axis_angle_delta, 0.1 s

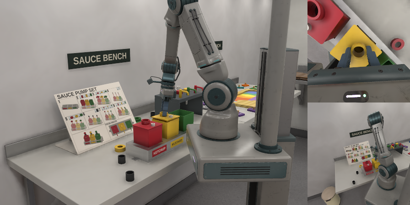R 261 -288 163, 14 7 -99, 11 -99 -5, 37. Base. Camera 314 1077 564, 0 -97 -25, -100 1 -1

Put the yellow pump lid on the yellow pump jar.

position: -0.1 0.1 -0.5; rotation: -0.99 -0.08 0.10 2.5; gripper: 3.1
base: 0.0 0.0 0.0
